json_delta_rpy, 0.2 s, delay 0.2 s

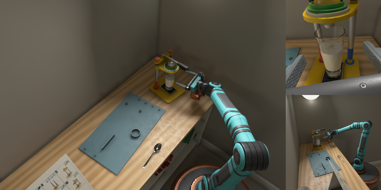R 654 -120 187, 91 36 -18, 39 -91 16, 105. Base. Camera -181 640 1347, 56 -31 -77, -49 -87 0

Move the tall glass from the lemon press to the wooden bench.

{"arm": {"position": {"x": 0.0, "y": 1.0, "z": -0.2}}}
